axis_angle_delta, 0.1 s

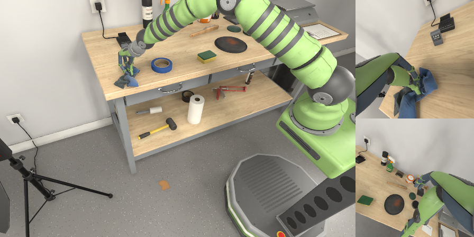R 628 20 1424, 0 0 -100, 100 0 0, 118, tips 15 -28 141, 23 110 144, 6 110 144. L 698 702 923, 7 5 -100, -82 -57 -9, 0, tips 14 -22 147, 22 -37 142, 4 -37 142. Camera -178 903 1545, 59 -34 -74, -44 -90 6

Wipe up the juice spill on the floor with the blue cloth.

right position: 0.0 0.0 0.0; rotation: 0.75 -0.66 -0.03 0.1
left position: 2.3 -2.7 -0.1; rotation: -0.29 0.94 0.20 0.1; thumb: 0.3 -3.7 -0.4; index: -0.7 1.8 -1.1; middle: 0.1 0.8 -0.5
